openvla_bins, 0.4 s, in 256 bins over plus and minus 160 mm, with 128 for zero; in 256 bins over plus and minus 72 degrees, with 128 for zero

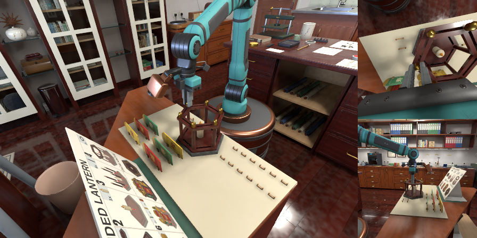R 37 -69 745, 5 81 58, 63 42 -65, 15. Base. Camera 546, -5 -81 -58

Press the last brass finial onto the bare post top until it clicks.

128 133 132 128 128 128 1 128 128 128
